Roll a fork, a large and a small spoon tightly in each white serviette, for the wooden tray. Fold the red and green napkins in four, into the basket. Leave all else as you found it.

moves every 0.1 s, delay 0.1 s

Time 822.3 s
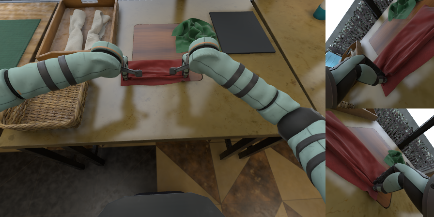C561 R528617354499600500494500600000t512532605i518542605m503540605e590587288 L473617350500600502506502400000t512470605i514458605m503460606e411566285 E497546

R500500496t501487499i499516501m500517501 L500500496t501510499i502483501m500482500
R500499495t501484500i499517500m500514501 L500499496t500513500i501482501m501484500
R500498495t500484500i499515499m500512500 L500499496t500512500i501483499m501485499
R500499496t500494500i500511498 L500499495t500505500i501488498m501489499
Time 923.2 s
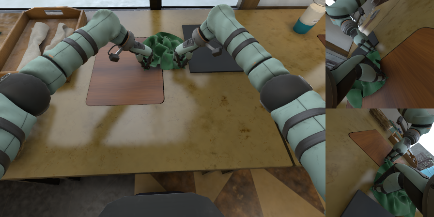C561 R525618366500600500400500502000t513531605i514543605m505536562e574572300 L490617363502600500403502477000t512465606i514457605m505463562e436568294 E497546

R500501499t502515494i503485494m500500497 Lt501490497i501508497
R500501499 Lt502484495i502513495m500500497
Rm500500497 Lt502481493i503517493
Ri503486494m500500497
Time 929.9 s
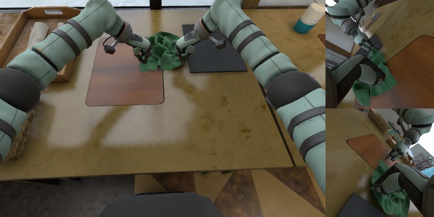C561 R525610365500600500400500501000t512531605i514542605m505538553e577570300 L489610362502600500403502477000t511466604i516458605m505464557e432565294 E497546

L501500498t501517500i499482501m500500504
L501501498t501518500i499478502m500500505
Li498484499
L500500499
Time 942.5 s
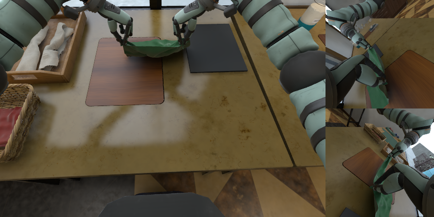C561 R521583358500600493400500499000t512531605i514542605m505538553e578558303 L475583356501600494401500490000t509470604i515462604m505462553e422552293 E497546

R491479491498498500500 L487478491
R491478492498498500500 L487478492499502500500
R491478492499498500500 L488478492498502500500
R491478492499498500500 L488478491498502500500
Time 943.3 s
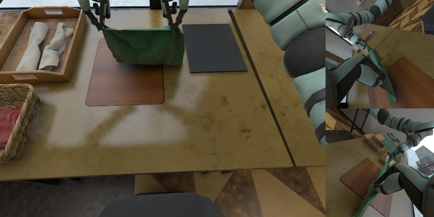C561 R512565351501599489400500494000t512531605i514542605m505538553e575548305 L464565348501599490400500494000t509470604i515462604m505462553e413543290 E497546

R490479484 L487480483
R490479484498500500500 L487479484
R490480483 L487479484499500500500
R491480484 L488480484
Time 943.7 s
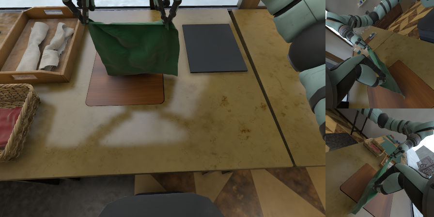C561 R507556344501599487400500494000t512532605i514542605m505538553e575544306 L459556342501599489400500494000t509470604i515462604m505462553e406539286 E497546

R491479484499500500500 L488480484499500500500
R491479484 L487479483498500500500
R491481485499500500500 L488481484
R496488490 L493488490
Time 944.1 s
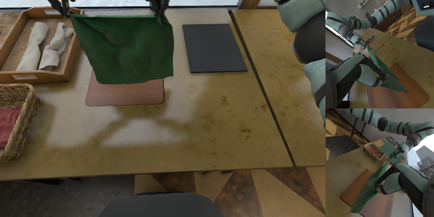C561 R502548337501599486400500494000t512532605i514543605m505538553e573539306 L454548335501599487400500494000t509470604i515461604m505462553e401534281 E497546

hold
R502499500
L500499500
hold
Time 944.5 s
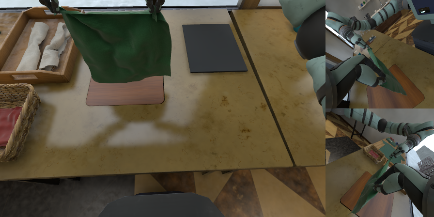C561 R501546336501599486400500494000t512532605i514543605m505538553e573538306 L452546333501599486400500494000t509470604i515461604m505462553e401534281 E497546

hold
hold
hold
hold
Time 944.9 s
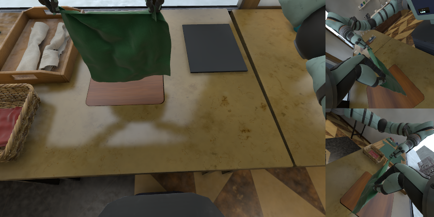C561 R501546336501599486400500494000t512532605i514543605m505538553e573538306 L452546333501599486400500494000t509470604i515461604m505462553e401534281 E497546

hold
hold
hold
hold
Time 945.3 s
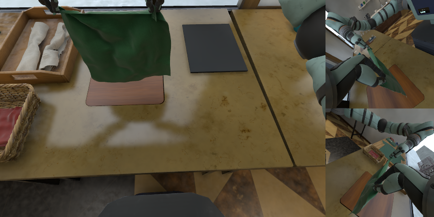C561 R501546336501599486400500494000t512532605i514543605m505538553e573538306 L452546333501599486400500494000t509470604i515461604m505462553e401534281 E497546

hold
hold
R502500497503500501500 L502500497502500501500
R501501494505500501500 L503501495505500501500e496501497
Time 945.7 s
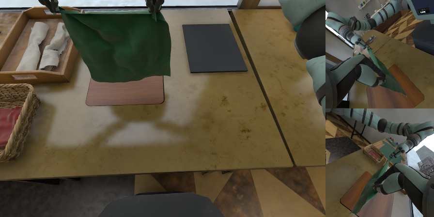C561 R501546336501599487400500494000t512532605i514543605m505538553e574539306 L453546333501599487400500494000t509470604i515461604m505462553e400534281 E497546

R501502493506501500500 L504501493506500500500
R500502493505501500500 L504502493505500500500
R500501496503500501500 L502501496503500500500
hold
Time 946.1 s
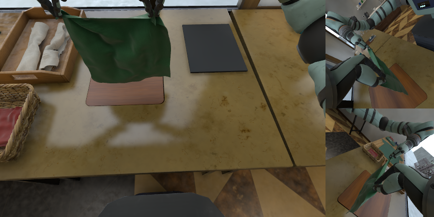C561 R501548334500600494400499495000t512532605i514542605m505538553e576541306 L454547331500600494400500494000t509469604i515461604m505462553e398535278 E497546

hold
hold
hold
hold
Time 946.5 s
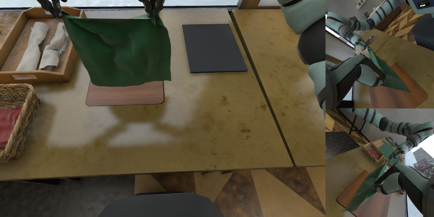C561 R501548334499600494400499495000t512532605i514542605m505538553e576541305 L454548331500600494400500495000t509469604i515461604m505462553e398535278 E497546

R502499499 L502499499
hold
hold
hold
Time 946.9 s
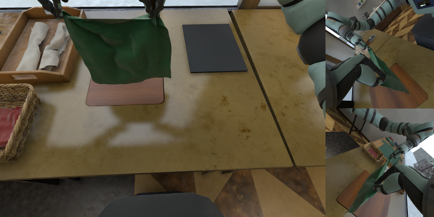C561 R501548334499600494400499495000t512532605i514542605m505538553e576541305 L454548331500600494400500495000t509469604i515461604m505462553e398535278 E497546

R501498498501500499500
hold
R501498499500500500500
hold
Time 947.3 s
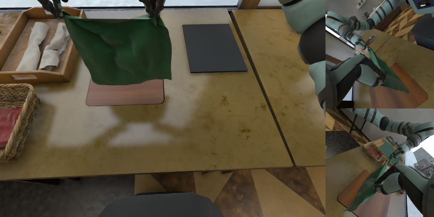C561 R501548334500600495400500495000t512532605i514542605m505538553e576541305 L454548331500600494400500495000t509469604i515461604m505462553e398535279 E497546

hold
hold
hold
hold
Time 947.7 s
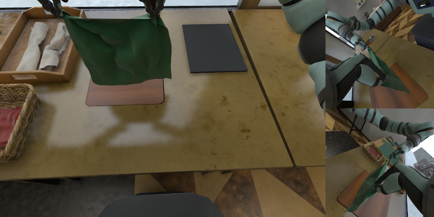C561 R501548334500600495400500495000t512532605i514542605m505538553e576541305 L454548331500600494400500495000t509469604i515461604m505462553e398535278 E497546

hold
hold
R498501489502500500500 L498500489502500501500
R494502480503500500500 L494502480503500501500
R492502476504500500500 L492502476504500500500
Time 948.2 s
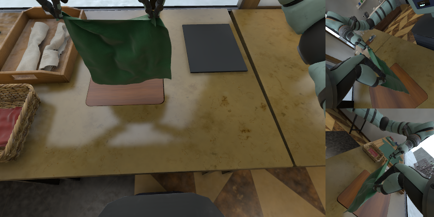C561 R500548331500600497400500495000t512532605i514542605m505538553e577542305 L453548328499600496400499495000t509469604i515461604m505462553e394536275 E497546

R492503477503500499500 L492503477503500500500
R494505481 L494505481502500500500
R496507484500500500500 L495507484
R496508485 L496508485
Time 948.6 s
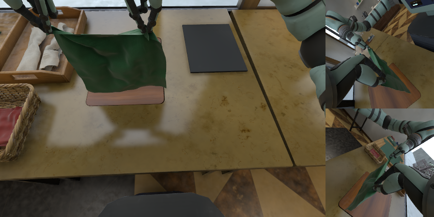C561 R497551323501600500400501495000t512532605i514542605m505538553e579544305 L450551320500600501400500494000t509469604i515461604m505462553e388538267 E497546

R496508487 L497508487
R498508496 L498508497499500500500
R500508507499499500500 L499508507498500500500
R501509513498499500500 L500508512498500500500
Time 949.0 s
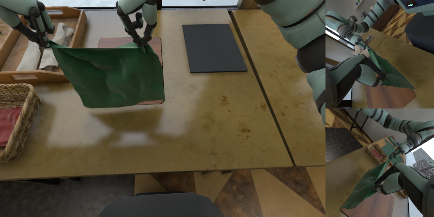C561 R495555320501600500400501495000t512532605i514542605m505538553e578547306 L448555318500600500400500494000t509469604i515462604m505462553e386540266 E497546

R501509513498500500500 L501508513498500500500
R500507512 L501508513
R500507512499500500500 L500508512499500500500
R501511513 L500510513
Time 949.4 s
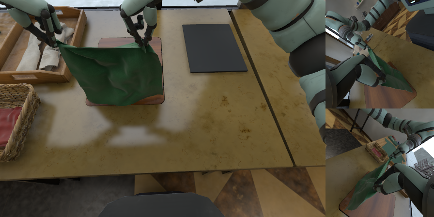C561 R495559326501600497400501494000t512532605i514542605m505538553e576549305 L448559323500600497400500494000t509469604i515462604m505462553e389542269 E497546

R501514515 L500513515
R500515516 L500515516500500501500
R500514516500500500500 L500515516
R501514516 L500514515500500500500
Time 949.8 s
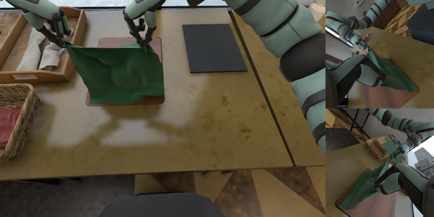C561 R494566333501600496400501494000t512532605i514542605m505538553e573553305 L448566330500600496400500495000t509470604i515462604m505462553e392546274 E497546

R500515515500501500500 L501514515
R500515515 L500515516500500500500
R501515516500500500500 L500515516
R501514516 L500515515500500501500
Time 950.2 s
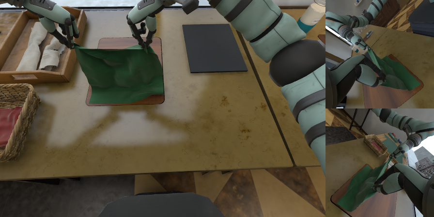C561 R494573340501600495400501495000t512532605i514542605m505538553e570556305 L447573338501600495400500495000t509470604i515462604m505462553e397550278 E497546

R500514515 L500514515
R500515515 L500514515
R500515515 L500514516
R501514516 L501514516
